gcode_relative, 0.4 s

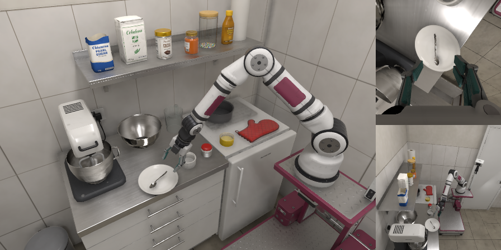R 616 -411 1011, 31 -27 -91, -36 86 -37, 70. Camera 981 349 1810, -42 -70 -57, -85 52 -1

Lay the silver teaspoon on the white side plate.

G91 G1 X-10.8 Y9.3 Z15.1 A-3.0 B-3.2 C0.0 S71.9
